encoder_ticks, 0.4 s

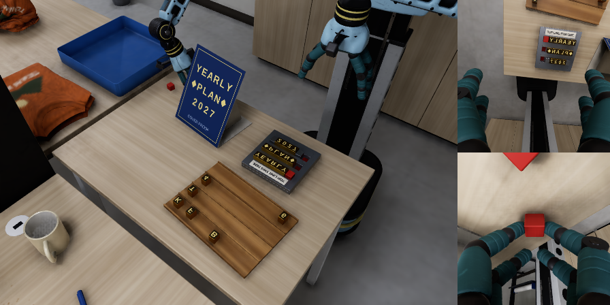R joints 58 73 -102 66 -60 66 -54, 330 -477 28, -23 36 -91, -84 -54 0, 18, tips 19 -16 131, 19 18 130, -19 12 129, -19 -10 129. L joints 93 16 -78 77 -90 103 -29, 511 37 360, 0 0 -100, 0 -100 0, 112, tips 19 66 131, 19 -66 131, -19 -66 131, -19 66 131. Torso joints 746. Base. Camera 1166 187 836, -56 -36 -75, -53 85 0
2704,2873,892,2796,1367,2800,1437,18,19,-16,131,19,18,130,-19,12,129,-19,-10,129,3103,2229,1163,2923,1019,3223,1720,112,19,66,131,19,-66,131,-19,-66,131,-19,66,131,746,0,0,2048

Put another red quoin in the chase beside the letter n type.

2739,2941,899,2904,1324,2809,1500,2,19,0,124,19,-4,122,-19,-3,123,-19,5,123,3103,2230,1164,2925,1019,3223,1721,112,19,66,131,19,-66,131,-19,-66,131,-19,66,131,746,0,0,2048
